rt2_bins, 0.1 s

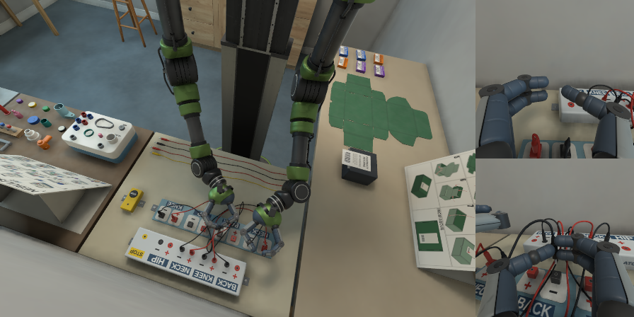R 503 59 91, 97 25 -3, 25 -97 3, 0, tips 0 -9 127, 12 8 131, -12 9 131. L 545 194 128, 100 -1 -8, -1 -100 -4, 18, tips 0 18 129, 12 -17 131, -12 -17 131. Base. Camera 664 124 810, -52 -10 -85, -28 96 6

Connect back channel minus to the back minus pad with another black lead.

0 129 128 125 128 128 128 255 128 128 128 128 128 128 128 128 128 128 128 128 128 128 128 220 128 128 128 128 128 128 128 128 128 128 128 128
